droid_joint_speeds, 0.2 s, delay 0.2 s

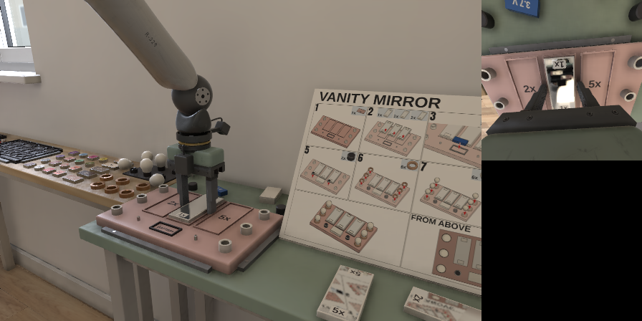R joints -34 40 -1 100 1 40 -18, 486 290 758, 0 0 -100, 77 -63 0, 61. Torso joints 419. Base. Camera 489 -390 1061, 12 95 -30, 99 -13 -1

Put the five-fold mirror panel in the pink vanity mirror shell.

[0.14, -0.32, 0.01, 0.29, -0.01, 0.03, -0.12, 0.45, 0.000, 0.000, 0.000, 0.00]
